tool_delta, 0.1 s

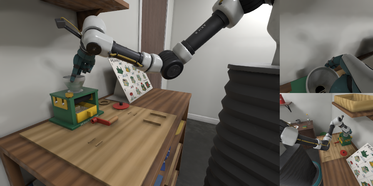R -274 104 553, -39 91 -12, -31 -1 95, 82, tips 15 -1 125, 23 96 126, 7 96 125, -10 43 56, -22 42 51. Base. Camera 303, 1 29 96, 100 -2 0

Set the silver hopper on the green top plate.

R500500500500500500502t500498500i500502500m500502500r500500500l501500501 B500500500
